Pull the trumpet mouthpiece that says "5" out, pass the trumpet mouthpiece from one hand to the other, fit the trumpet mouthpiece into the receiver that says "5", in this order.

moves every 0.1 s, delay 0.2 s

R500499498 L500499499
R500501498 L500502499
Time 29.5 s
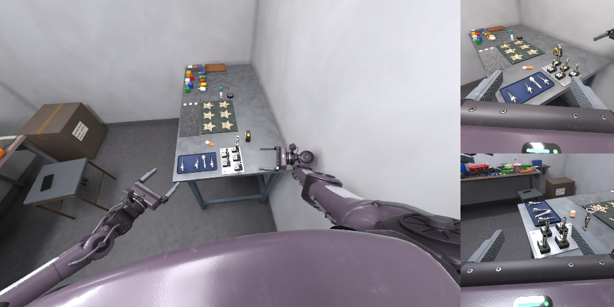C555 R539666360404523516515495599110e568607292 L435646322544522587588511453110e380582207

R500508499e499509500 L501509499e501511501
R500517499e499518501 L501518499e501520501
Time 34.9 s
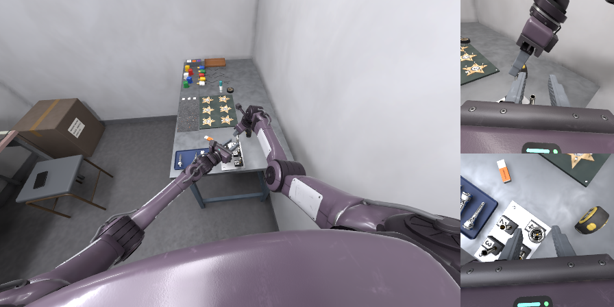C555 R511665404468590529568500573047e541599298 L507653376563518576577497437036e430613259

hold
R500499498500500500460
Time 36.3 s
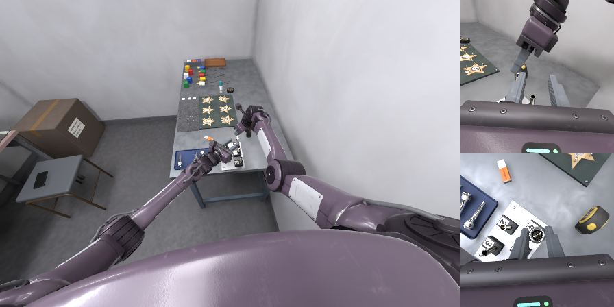C555 R511665404468590530568500573026e541599298 L507653376563518576577497437036e430613259

R500498497
R500496497
R499494497
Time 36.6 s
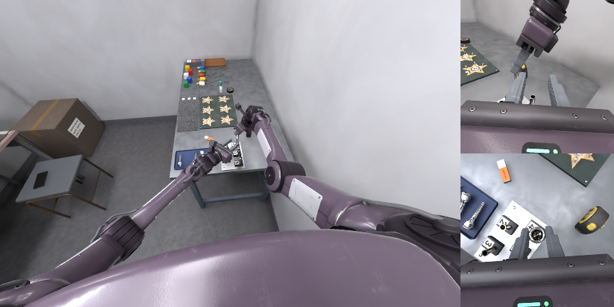C555 R511665404468590530568500573026e541600298 L507653376563518576577497437036e429613259

R499491497
R499487497
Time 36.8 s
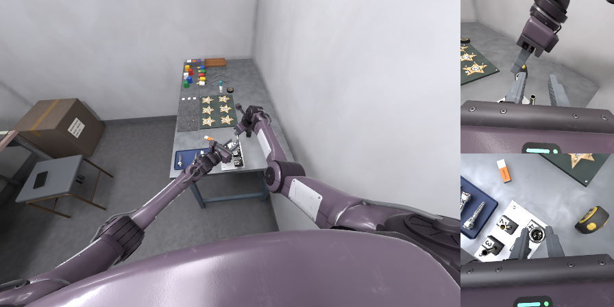C555 R511665403468590530568500573026e541600297 L507653376563518576577497437036e429613259

R499484497
R499480497
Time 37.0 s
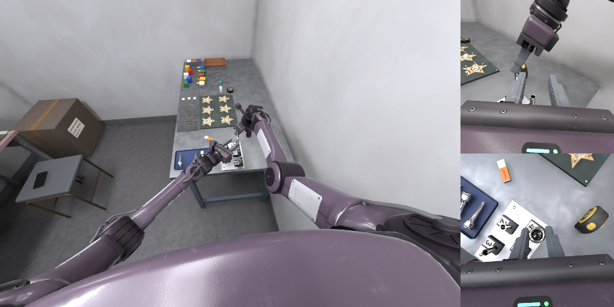C555 R511664403469590529568500573026e540600296 L507653375563518576577497437036e429613259

R499480497
R500479498
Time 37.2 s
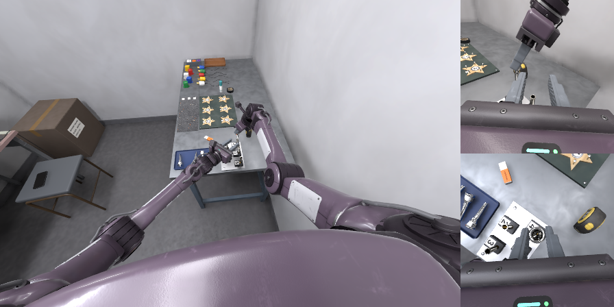C555 R511660403468590530568500573026e539601296 L507653376563518576577497437036e429613259

R501478498
R502484488500502499500e501508492
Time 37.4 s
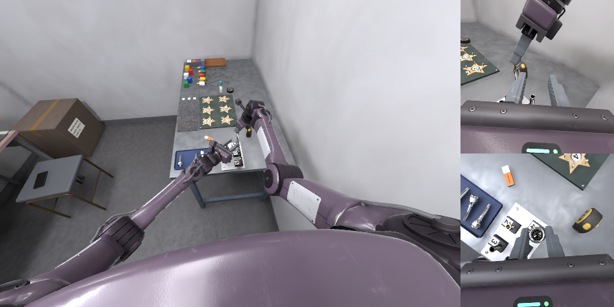C555 R511656403468590529568500573026e539601296 L507653376563518576577497437036e430613259

R503492476500504499500
R505495467500506498500
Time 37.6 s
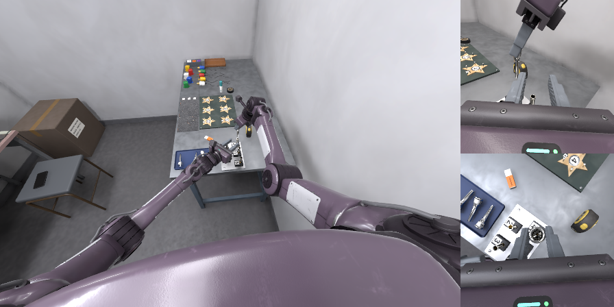C555 R511652402468590530568500573026e539603294 L507653376563518576577497437036e430613259

R504493465500507498500
R503495471500505499500 L499499498
